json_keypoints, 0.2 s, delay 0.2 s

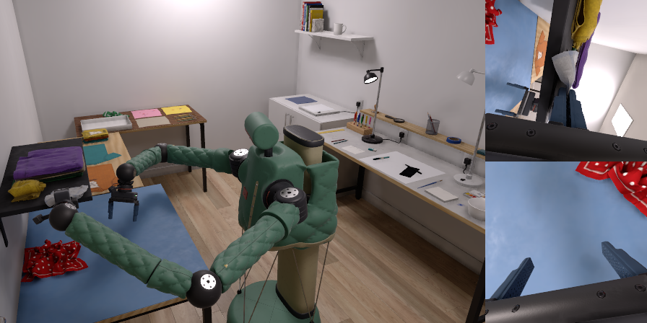R 715 -185 121, 24 35 -91, 82 -57 0, 110. L 923 31 385, 0 -99 -13, 0 -13 99, 3. Base. Camera 838 1439 1065, -38 -84 -40, -91 41 0
{"right": {"points": [686.6, -226.4, 230.0, 662.0, -147.5, 121.4, 768.5, -221.9, 120.9]}, "left": {"points": [922.9, 150.3, 401.3, 922.9, 29.8, 396.5, 923.0, 32.9, 373.9]}, "base": [0.0, 0.0, 0.000]}

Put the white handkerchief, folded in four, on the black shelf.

{"right": {"points": [687.0, -226.9, 229.6, 662.3, -147.9, 121.1, 768.8, -222.4, 120.5]}, "left": {"points": [923.2, 148.1, 400.0, 923.3, 27.4, 397.0, 923.4, 30.8, 371.5]}, "base": [0.1, -0.1, -0.001]}
